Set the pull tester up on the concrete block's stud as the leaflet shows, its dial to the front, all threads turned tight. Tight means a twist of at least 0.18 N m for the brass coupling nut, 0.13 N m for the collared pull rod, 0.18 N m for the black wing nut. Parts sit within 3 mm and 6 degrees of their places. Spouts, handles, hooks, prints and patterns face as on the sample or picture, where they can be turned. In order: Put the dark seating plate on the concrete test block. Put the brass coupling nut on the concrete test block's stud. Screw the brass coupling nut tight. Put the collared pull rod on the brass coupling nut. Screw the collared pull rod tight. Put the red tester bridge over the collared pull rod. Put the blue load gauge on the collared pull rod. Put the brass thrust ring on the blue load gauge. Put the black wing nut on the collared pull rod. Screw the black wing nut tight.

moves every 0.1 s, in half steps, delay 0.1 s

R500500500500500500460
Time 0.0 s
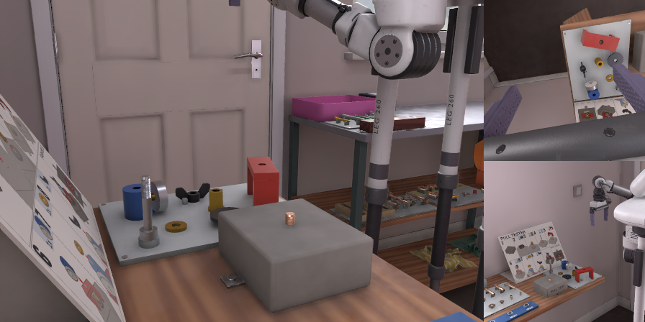C515 R504479452499600499547500412110e526462529

R500504494500498500460
R497510486500496500460
R495524469500492500500
R492542452500490500500
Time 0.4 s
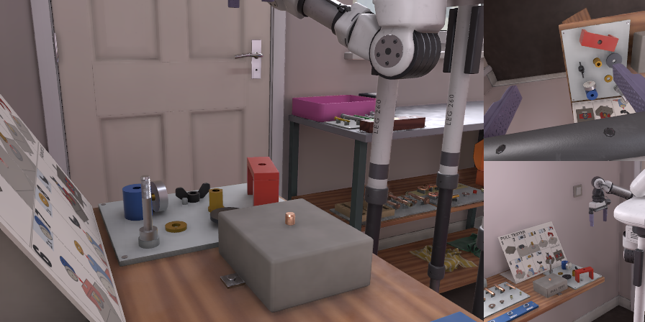C515 R503480450499600499549500413103e525463528

R491560439500486500472
R488574433500484500500e456520464
R489584432500484500500e455524463
R491588433500484500500e455528460
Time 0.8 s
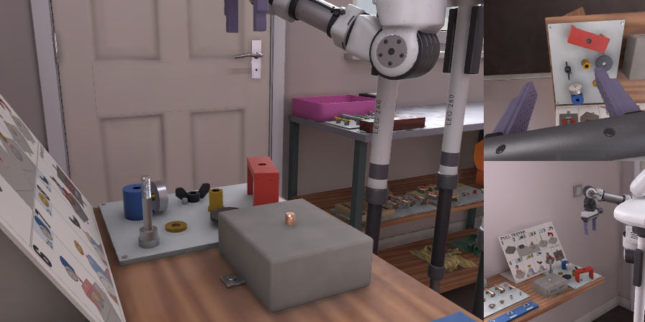C515 R501494437500600500557500418070e517466522

R491588436500484500500e455532460
R489590438497484500500e458536457
R489590441497484500500
R490592442500484500500
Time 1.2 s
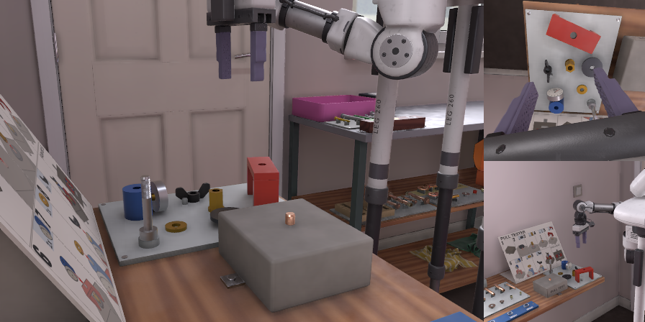C515 R499513423500600500567500425068e507472513

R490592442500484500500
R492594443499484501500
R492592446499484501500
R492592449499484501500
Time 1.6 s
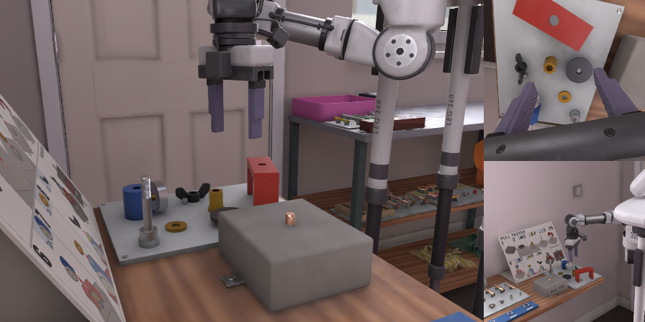C515 R497533411500600500575500434068e499481502

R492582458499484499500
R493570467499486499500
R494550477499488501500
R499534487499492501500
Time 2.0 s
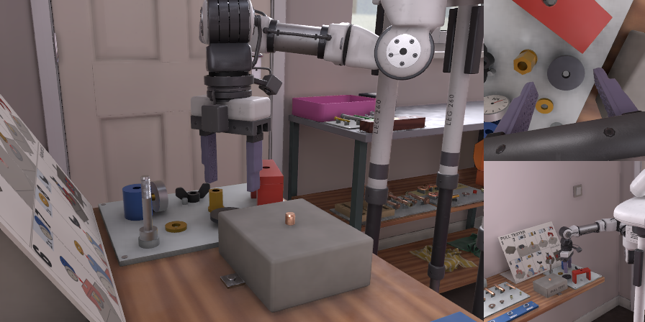C515 R495550402501600500582499442068e495490494

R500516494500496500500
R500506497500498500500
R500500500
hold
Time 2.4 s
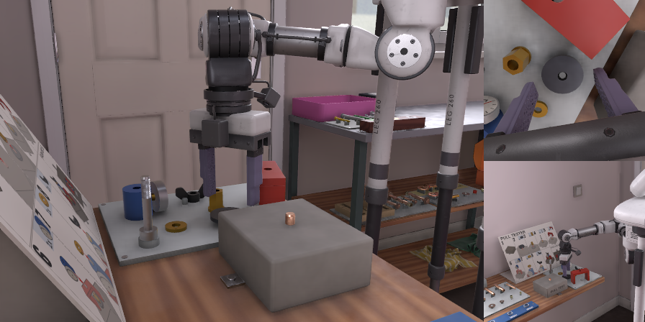C515 R495553401500600500584500445068e494493492

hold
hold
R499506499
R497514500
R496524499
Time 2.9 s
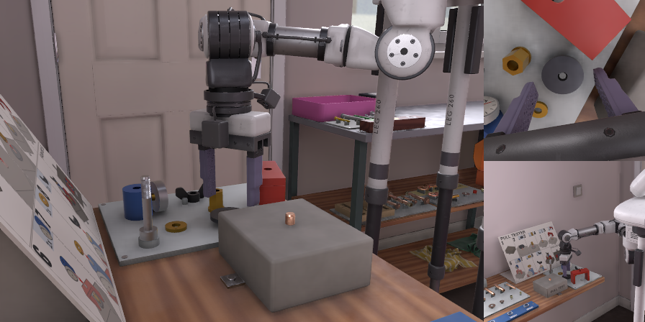C515 R495554401500600500583500445068e494493492

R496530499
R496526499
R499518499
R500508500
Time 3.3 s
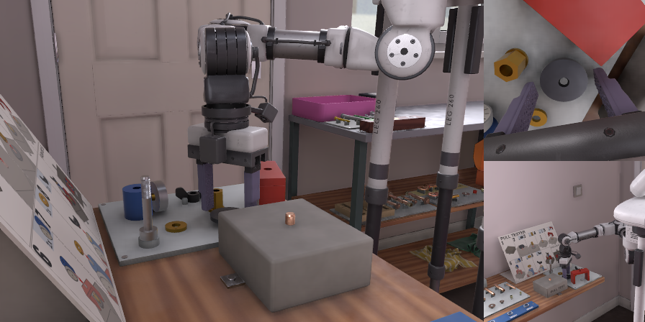C515 R494559401500600500584500445068e494495492

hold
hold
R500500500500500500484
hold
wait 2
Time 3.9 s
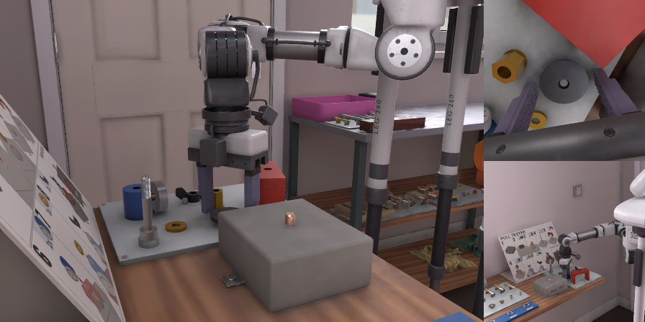C515 R494560401500600500584500445068e494496491

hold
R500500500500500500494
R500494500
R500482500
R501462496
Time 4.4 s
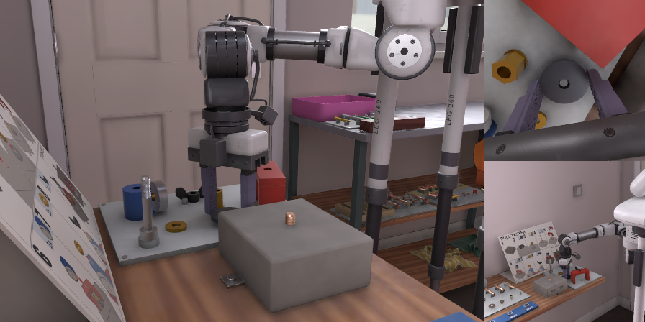C515 R494560401500600500584500445055e494496491

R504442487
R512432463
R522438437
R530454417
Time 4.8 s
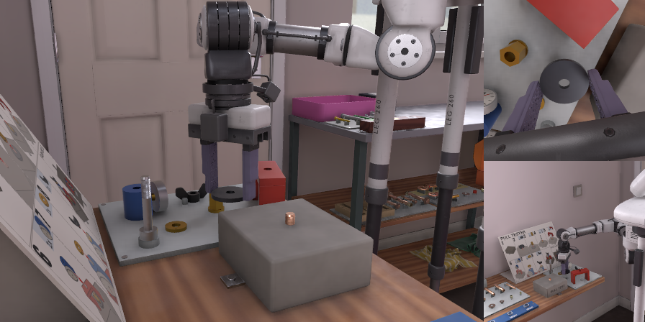C515 R495549397500600500583500445055e493490488

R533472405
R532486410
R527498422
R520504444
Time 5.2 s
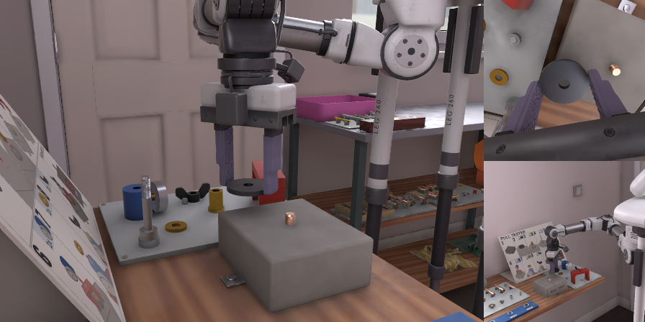C515 R502542379501600500584500445055e492486469

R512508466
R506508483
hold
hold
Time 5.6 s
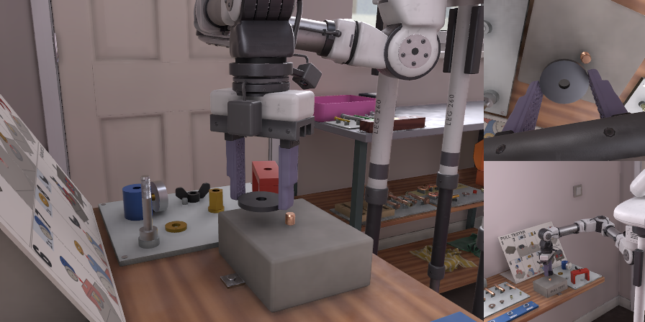C515 R505543370500600500583499445055e492487460

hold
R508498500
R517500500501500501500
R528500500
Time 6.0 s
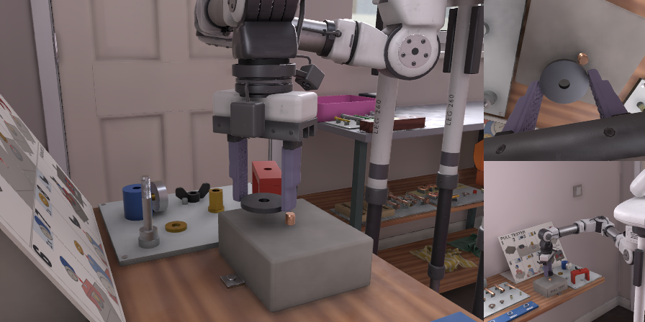C515 R506544370500600500584499445055e492487460

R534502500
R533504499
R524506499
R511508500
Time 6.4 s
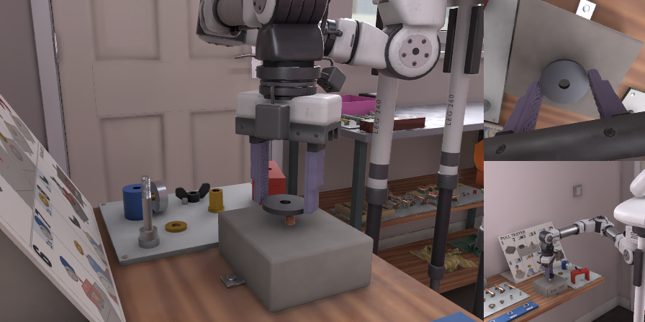C515 R513544370500600500583500445055e492486458

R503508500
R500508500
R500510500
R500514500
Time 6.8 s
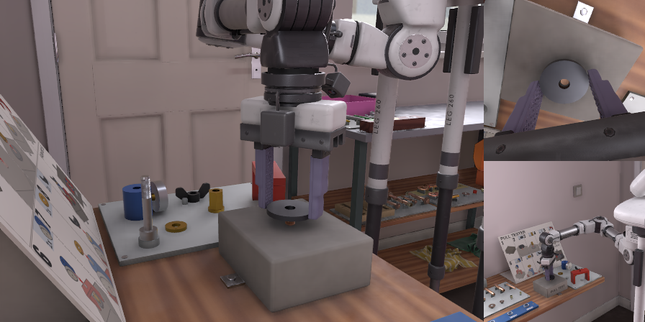C515 R513546370500600500584500445055e492487458

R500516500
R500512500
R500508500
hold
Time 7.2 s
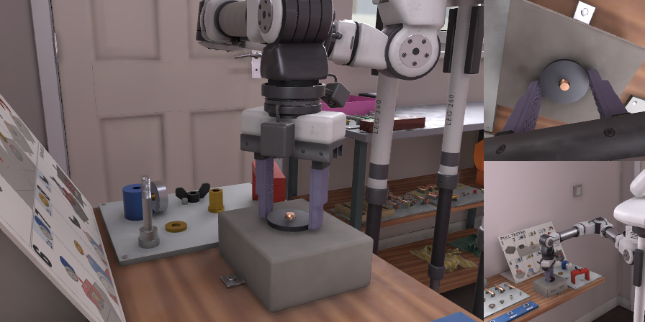C515 R513549370500600500584500445055e492489458

hold
R500502500500500500510
R500502500500500500508
hold
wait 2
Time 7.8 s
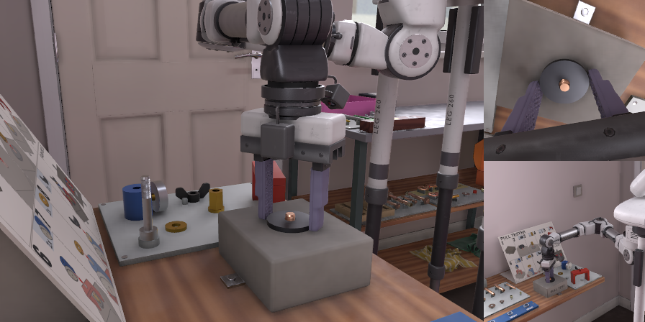C515 R513550370500600500584500445064e492489458

hold
R500498500
R500488500500502500500
R499478501500506500500
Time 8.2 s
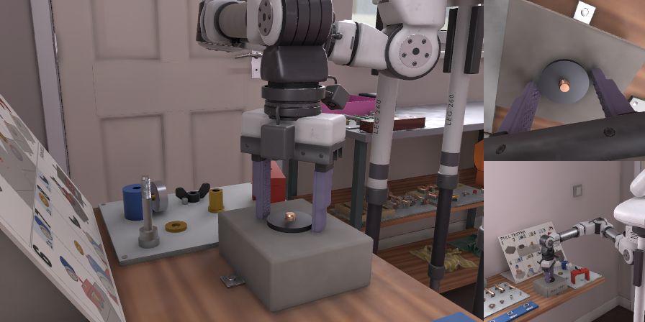C515 R514549370500600500583500445063e492489458

R494470508500510500500
R489470520500514500500
R477478542500516500500
R464488563500516500500
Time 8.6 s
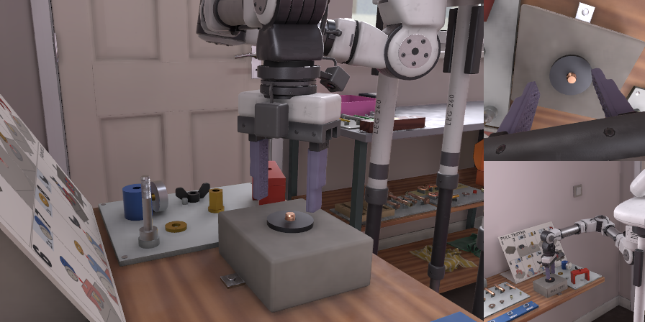C515 R512544373500600500579500438063e492486460

R456496580500516500500
R451502590500516500500
R450508592500518500500
R450512592501518499500
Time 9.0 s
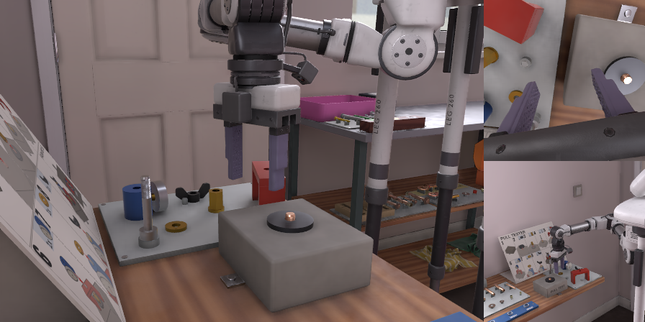C515 R502543390500600500571500429063e492485478

R450516589501516499500
R453518583500516500500
R461520569500516500500
R471522554501516501500
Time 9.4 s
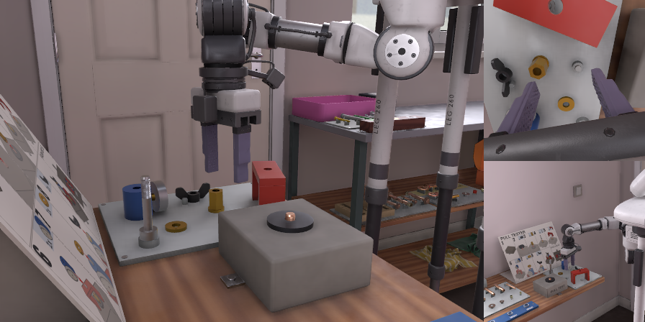C515 R492546408500600499561500421063e496488497

R483520534501512501500
R491516517
R496510507500502500500
hold
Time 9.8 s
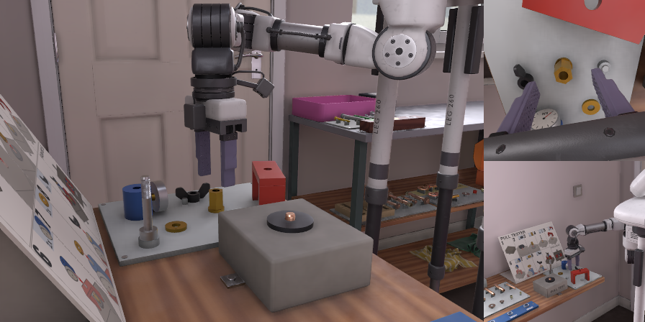C515 R488550415499600500556500417063e499489505

hold
hold
R500508500501502499472
R500520500
R501534499
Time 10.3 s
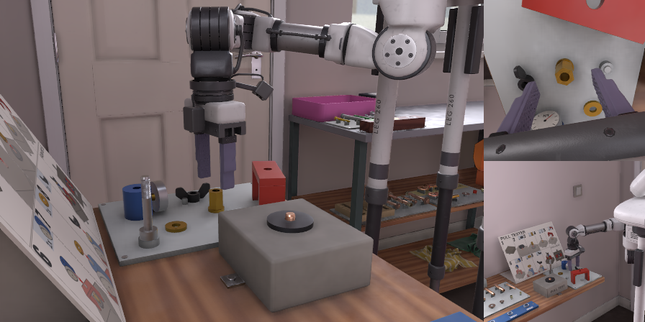C515 R488552415500600500555500416063e499490505

R501540499
R500534500
R500524500
hold
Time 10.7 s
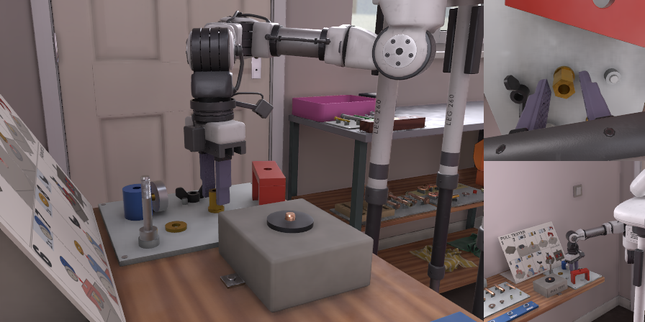C515 R488559415500600501555500416035e498493505

hold
hold
R499500501500500500478
hold
R500500500
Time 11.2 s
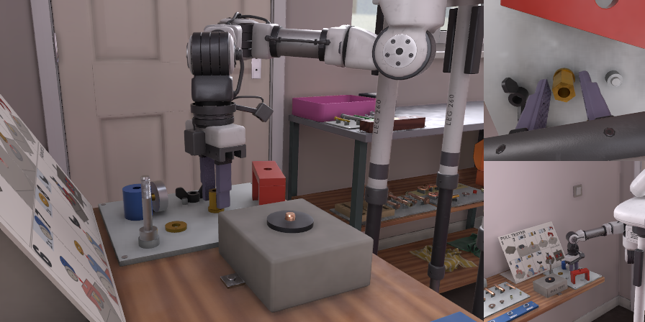C515 R488560415500600500555500416035e498494505

hold
hold
hold
hold
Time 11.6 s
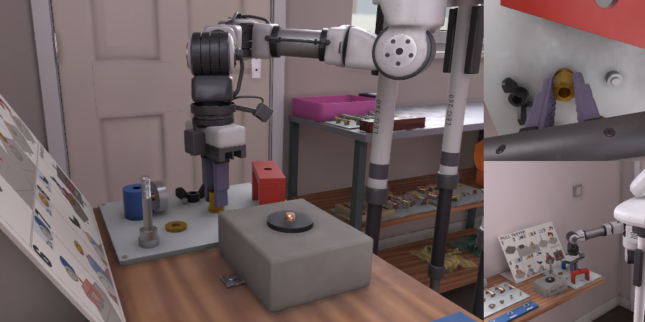C515 R488560415500600500555500416022e498494505

hold
R500494500
R500482500
R504466493
R511452477
R523448455
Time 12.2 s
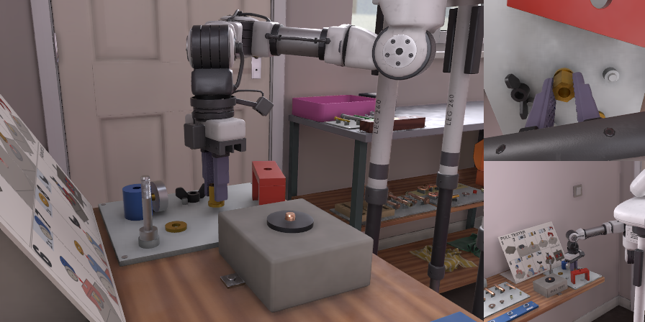C515 R489556414500600500555500416022e498492504

R534450430
R543458413500502500500
R544464406
R547472403
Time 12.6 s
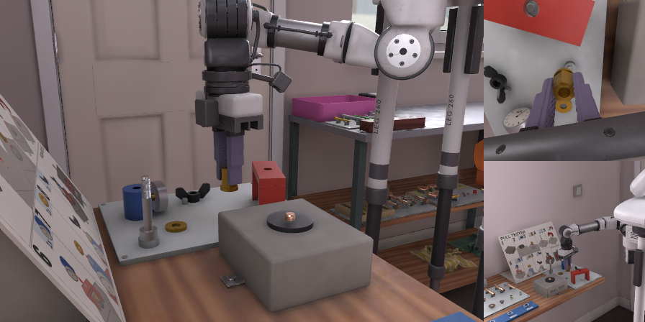C515 R495546401500600501554500416022e495486491

R547478403499502501500
R543484413
R537490427
R527496445
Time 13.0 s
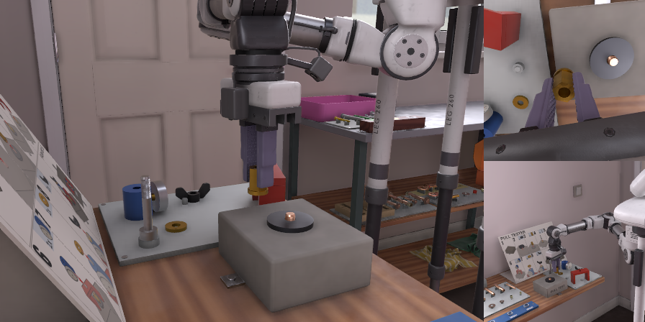C515 R505541381500600500553500415022e492483470

R516500465
R509502483
R503502494
hold
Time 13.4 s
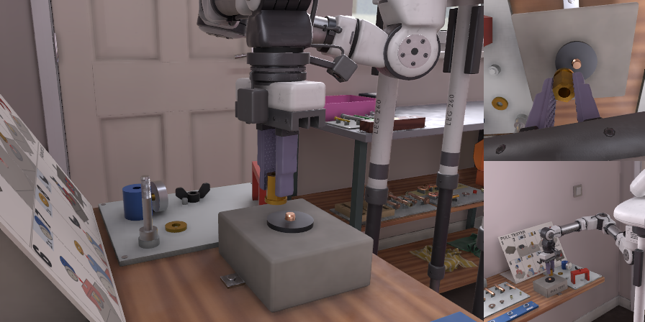C515 R510541372500600500553500415022e492483461

hold
hold
R506500497
R513500493
R517502489
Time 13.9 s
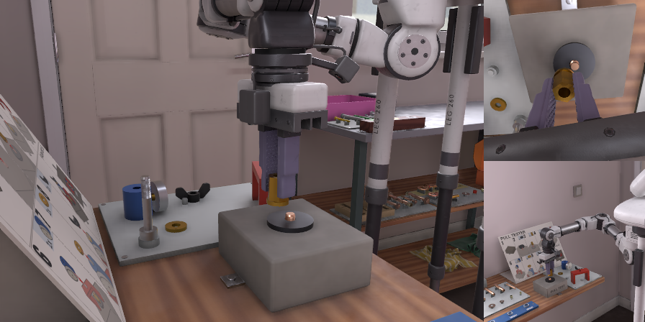C515 R510541372500600500553500415022e492483461

R517504489
R511508492
R507510496
R503508500
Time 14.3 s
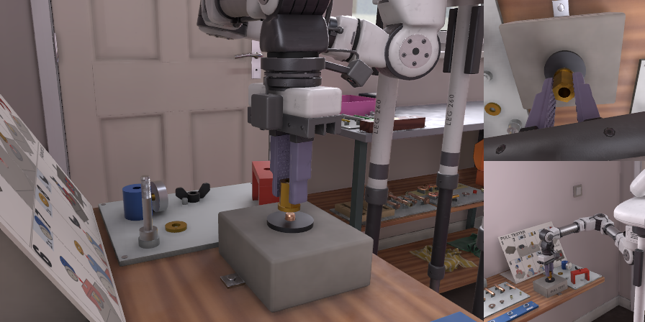C515 R513542370500600500553500415022e493483458

R500508500
R500506500
R500504500
hold
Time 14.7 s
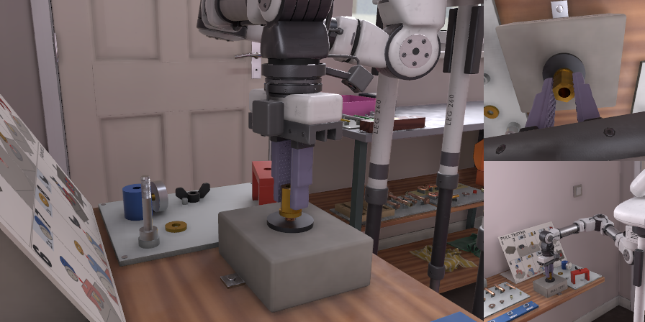C515 R514543370500600500553500415022e492484458

hold
R500504500500530500500
R500504500500562500500
R499504501501590501500
R499502501501606501500
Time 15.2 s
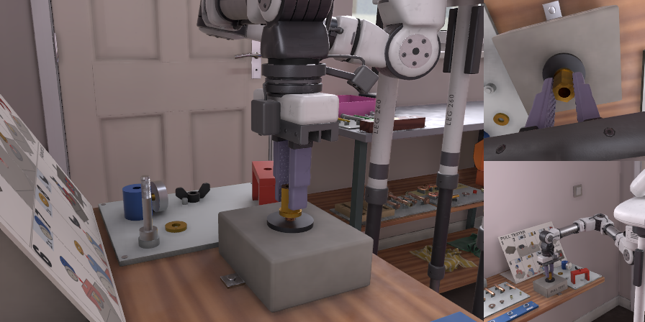C515 R514543370500600500534500406022e493483458

R499502501501614501500
R499502501503616500500
R499502501503614500500
R499502501503614500500
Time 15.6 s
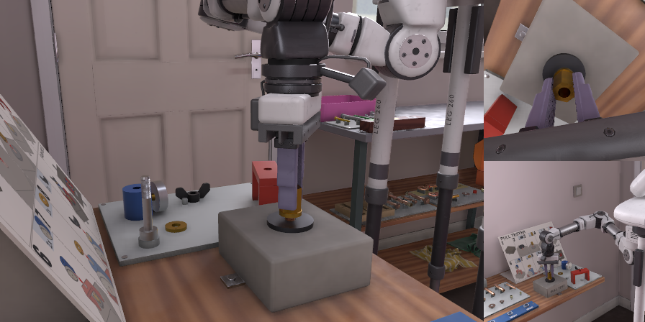C515 R514543370500600499456499410022e494478458

R499502501503614500500
R499502501503614500500
R499502501503616500500e507480496
R499502501503616500500e499506496
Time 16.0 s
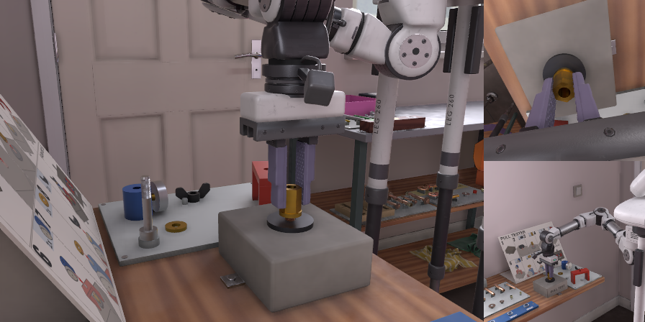C515 R514544369500600499404499471022e495473458

R499502501504614499500
R499502501503614497500e503494494
R499502501503614497500e497510497
R499500501503614497500e496512499
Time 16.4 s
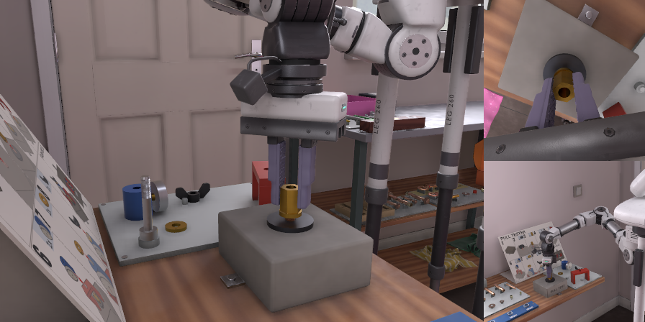C515 R514544369499600499415500552022e496472458

R499500501503616497500
R499500501501616499500e499504499
R499500501501614499500e497510500
R499500501501614499500
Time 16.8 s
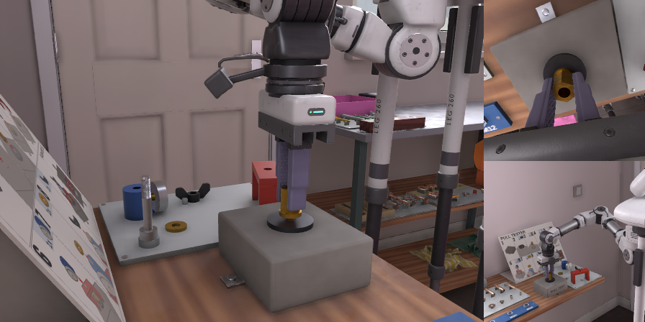C515 R514544369499600499482501598022e495472458

R499500501501614499500e499506499
R499500501501612499500
R499500501501598499500e500498500
R499500501501578499500
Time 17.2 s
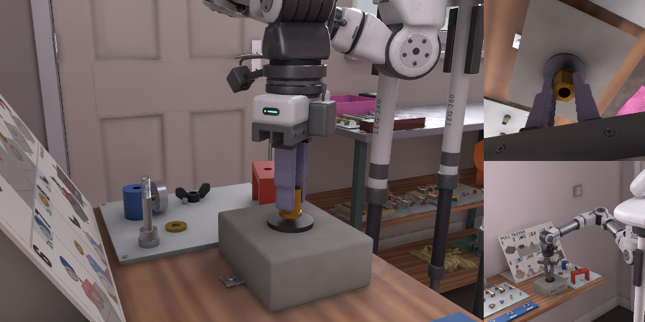C515 R514544369499600500560501580022e496472458

R499500501501546499500
hold
hold
hold
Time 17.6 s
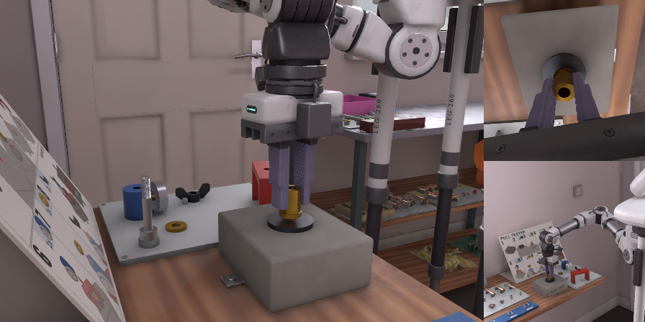C515 R514544369499600500585501553022e496471457

R499500501501500499510
hold
hold
hold
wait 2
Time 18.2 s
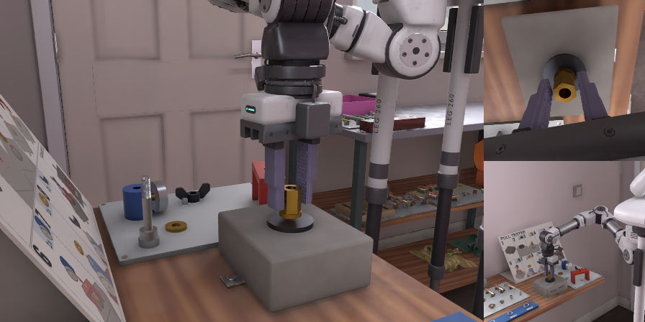C515 R513544370499600500585500553032e496471457

R500500500499480499500
R500500500499446499500
R500500500500416500500
R501498499500396500500
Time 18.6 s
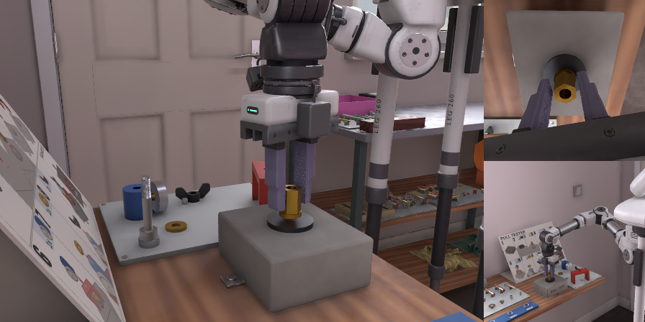C515 R513544370500600500574500567032e495472458

R501500499500388500500
R500500500499386499500
R500500500499386499500
R500500500499386499500
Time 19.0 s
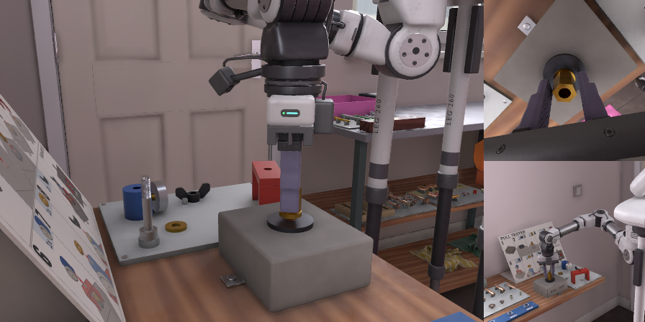C515 R514544370500600500505500600032e494477458

R501500499500386500500
R501500499499386501500
R500500500499386499500
R499500501499386499500e494528503
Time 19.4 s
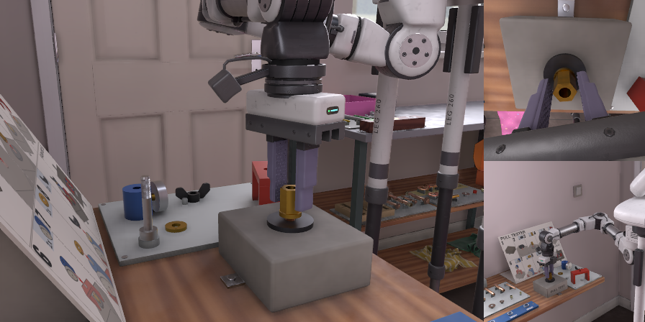C515 R514544369500600500429500571032e493482458

R499500499500386500500
R501500499500386500500
R501500499499386499500
R500500500499386499500
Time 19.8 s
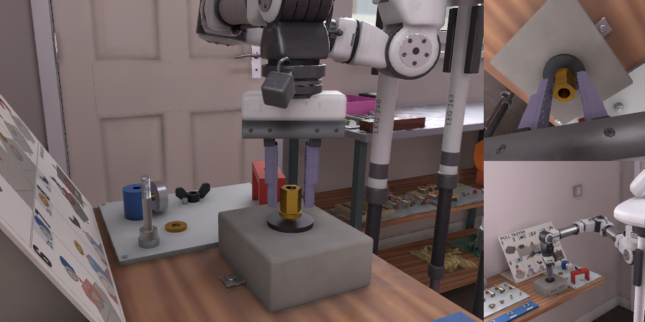C515 R514544369500600500400500495032e492486457

R499500501500386500500
R500500500500386500500
R500500500499386499500
R500500500499386499500
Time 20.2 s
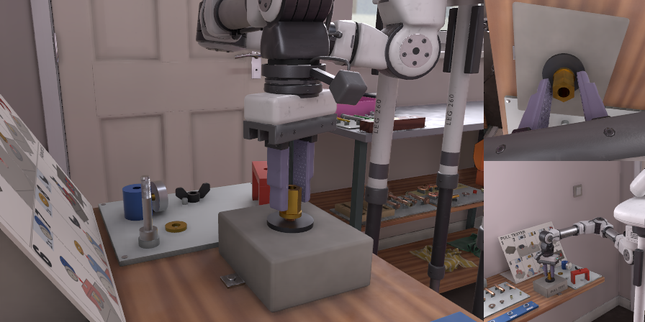C515 R514544370500600500436500423032e492489457

R500500500500386500500
R501500499500384500500
R500500500499384499500
R500500500499386499500
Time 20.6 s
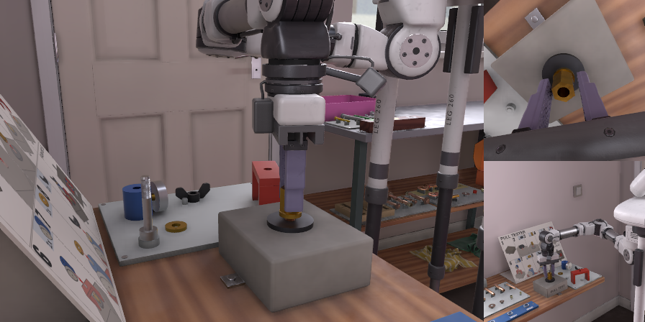C515 R514544369500600500515500401032e491492457

R500500500500392500500
R500500500500402500500
R500500500500428500500
R500500500500466500500
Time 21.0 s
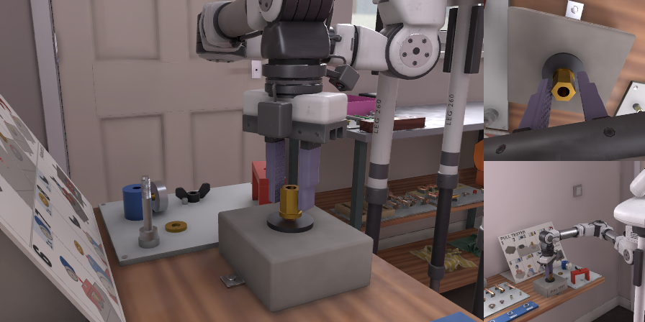C515 R514544369500600500580500440032e491494457

R500500500
R500500500500500500500
hold
R500500500500500500482
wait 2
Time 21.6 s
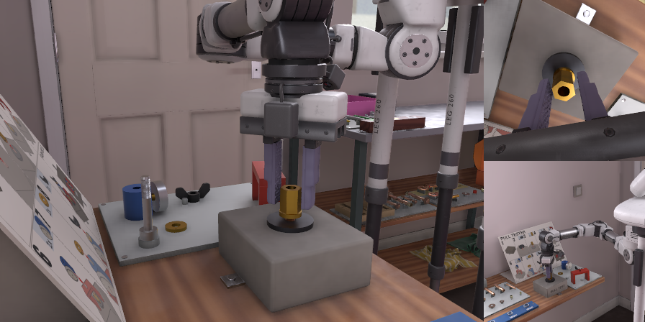C515 R514544369500600500588500453032e491494457

hold
hold
hold
R500500500500520500500e500504500
R500500500500552500500
